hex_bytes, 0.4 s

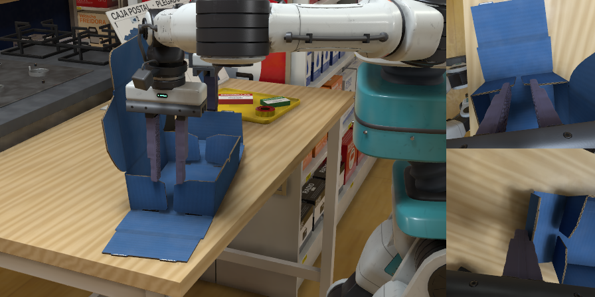R -29 460 1353, 0 100 0, -21 0 -98, 0. L -99 453 1042, -2 100 1, -98 -2 21, 34. Base. Camera 533, 0 36 93, 100 1 0

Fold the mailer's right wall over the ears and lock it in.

7FE9A16518048018069C4800800800800800800B4B800800800
